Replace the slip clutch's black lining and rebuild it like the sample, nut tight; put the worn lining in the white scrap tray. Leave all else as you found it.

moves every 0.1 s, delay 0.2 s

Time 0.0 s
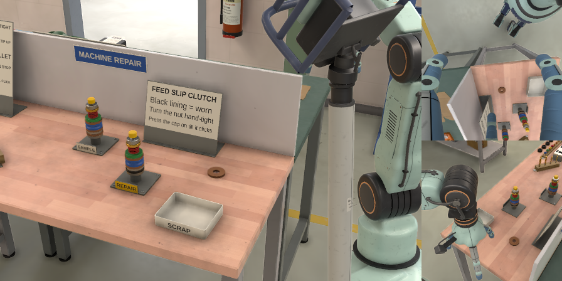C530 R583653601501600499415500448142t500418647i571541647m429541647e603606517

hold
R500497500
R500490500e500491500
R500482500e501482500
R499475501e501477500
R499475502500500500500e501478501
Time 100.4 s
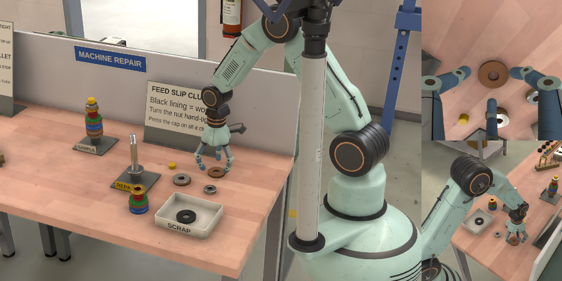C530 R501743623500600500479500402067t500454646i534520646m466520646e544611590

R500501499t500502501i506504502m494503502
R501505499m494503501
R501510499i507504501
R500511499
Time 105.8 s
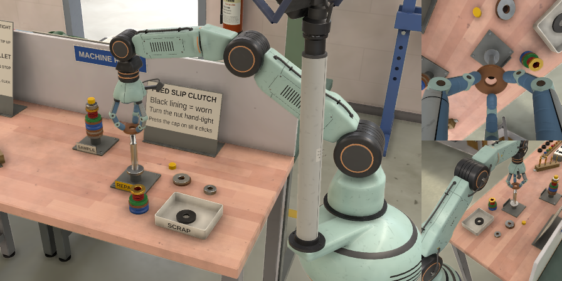C530 R437700610500600500478501402041t500472645i525514645m476514645e519629579

R500510500
R500515500
R500516500
R500514500500497500500
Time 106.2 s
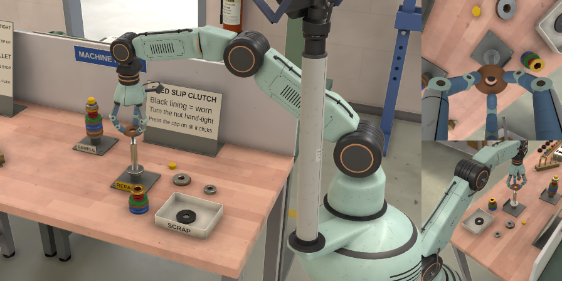C530 R437704610500600500478500402041t500472645i525514645m476514645e518630580

R500512500500494501500
R500509500500490501500
R500507500500485500500
R500507500500482500500
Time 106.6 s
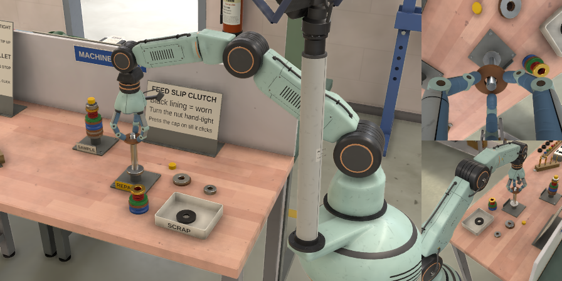C530 R437709610500600500490500400041t500472645i525514645m476514645e518630580

R500507500500481500500
R500509500500482500500
R500512500500486500500
R500521500500492500500
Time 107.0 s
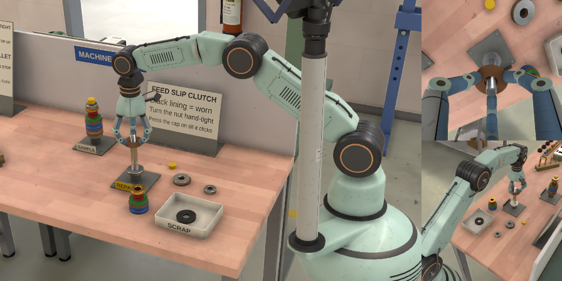C530 R437712610500600500515500401041t500472645i525514645m476514645e518631580

R500529500501497500500
R499532501
R499529501
R499522501
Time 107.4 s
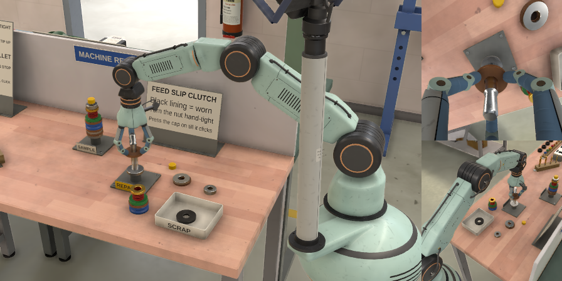C530 R437723610500600500522500402041t500472645i525515645m476514645e516635581

R500513501
R500506500
hold
hold
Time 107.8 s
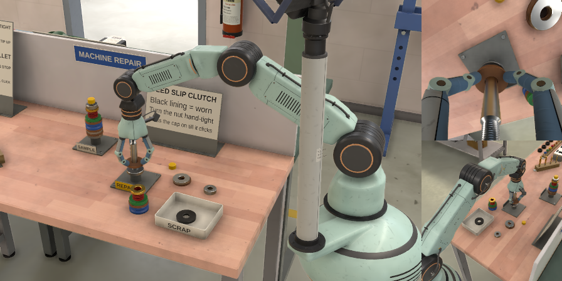C530 R438730610500600500522500402041t500473645i525515645m476515645e514637581

Rt500512495i483490492m516490492
Rt500502498i493496497m506496497
Rt500492501i505503501m494503501
Rt500488501i509505501m490505501
Rt500487502i511506501m488506502
Rt500493501i508504501m492504501
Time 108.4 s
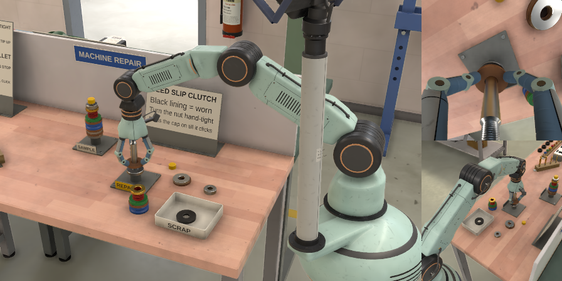C530 R437730610500600500522500402049t500467646i528516646m472516646e514637581

Ri503502500m497502500
hold
R500497500
R500490500
R500478500
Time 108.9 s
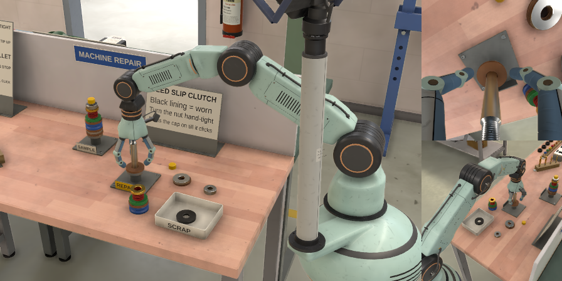C530 R437729610500600500522500402064t500460647i534520646m465520646e515637581

R500466500
R500460500
R500459500
R501459500
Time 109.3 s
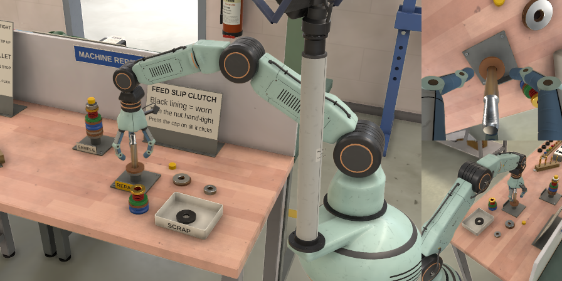C530 R437716610500600501522501402064t500460647i534520646m465520646e517632580

R502464500
R509471500
R521481500499501499500
R533490501
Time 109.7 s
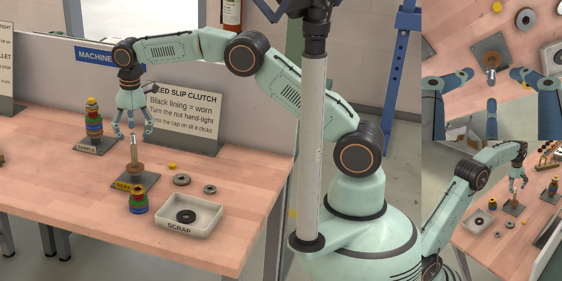C530 R438702610499600501522501402064t500460647i534520646m465520646e520627579

R543500501500502500500
R547511501
R545522501500502500500
R538532501500502499500
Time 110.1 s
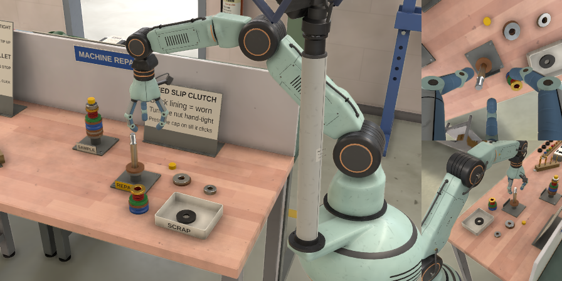C530 R456700611499600500520500402064t500460647i534520646m465520646e534612578

R529539501500502499500
R522545501500502499500
R515546501500502500500
R510549500500502500500
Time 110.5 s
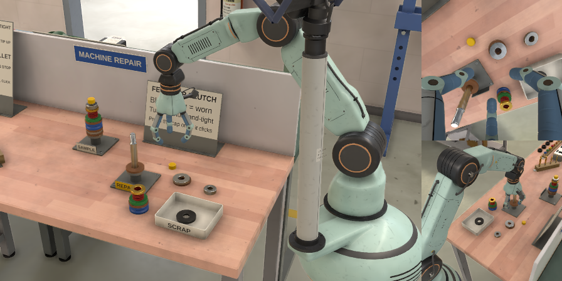C530 R469714611500600500517500401064t500460647i534520646m465520646e538609579

R506548500500502500500
R504541500
R502527500500501500500
R501515500
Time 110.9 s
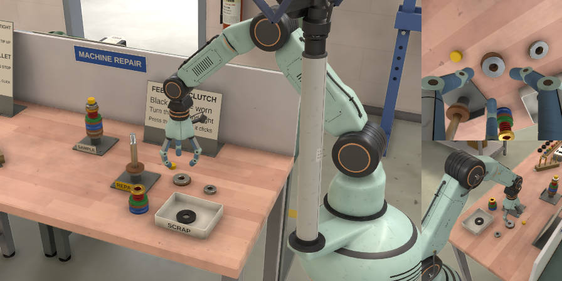C530 R473735611500600500514500401064t500460647i534520646m465520646e533616583

R500506500
hold
hold
R500500500
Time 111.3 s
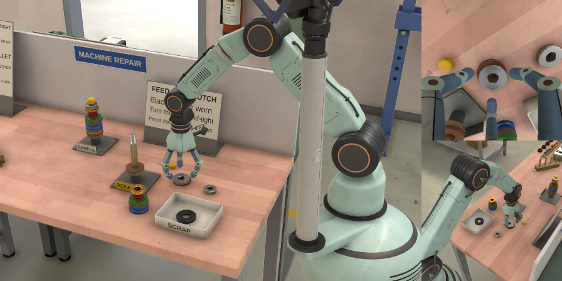C530 R474741611500600500514500401064t500460647i534520646m465520646e531618584

R500502500t500503500i497498500m503498500
R500506499t500506499i493495499m507496499
R499510498t500502500i498498500m502498500
R499512498t500499500i502501500m499501500
R500511499
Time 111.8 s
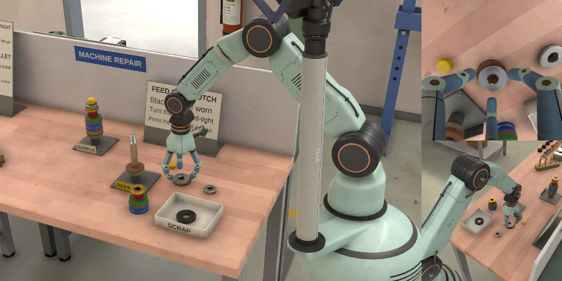C530 R474743610500600500514500401055t500464646i530517646m470518646e530619584

R500509500t500498500
R500506500
R500503500
hold
